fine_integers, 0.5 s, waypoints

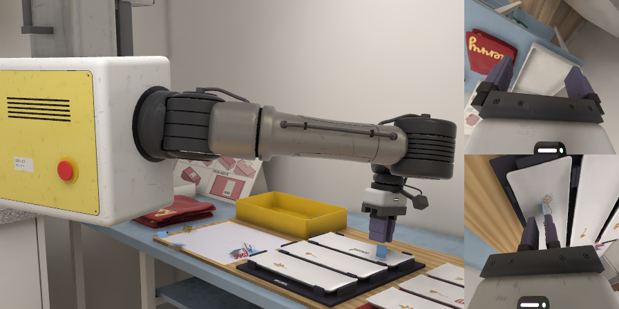R 490 -407 69, -15 5 -99, -94 31 16, 15. L 407 449 236, 0 0 -100, 0 100 0, 94. Base. Camera -752 -802 475, 83 53 -17, 53 -85 -1
49006,-40671,6934,17822,-24611,-1991,1458,40729,44942,23590,10,-31414,1,9400,0,0,0

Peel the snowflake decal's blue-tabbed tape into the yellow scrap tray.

48202,-40525,6901,17828,-24607,-1993,1458,40705,44928,23564,11,-31413,1,9400,3,6,1
